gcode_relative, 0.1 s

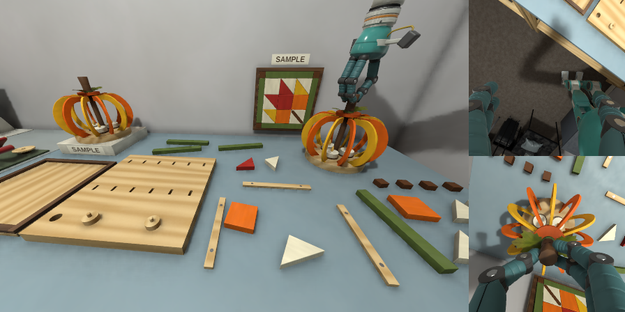R 459 -526 176, 0 -1 -100, 8 100 -1, 14, tips 0 -16 145, 12 16 146, -12 14 146. L 299 371 316, 0 0 -100, 0 -100 0, 126, tips 0 75 145, 12 -74 147, -12 -74 147. Base. Head -25 29. Camera 190 -39 237, 79 -37 -48, -43 -90 0

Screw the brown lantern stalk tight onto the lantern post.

T1 G91 G1 X-0.6 Y-0.4 Z0.0 A0.2 B-0.1 C-9.4 S0.2
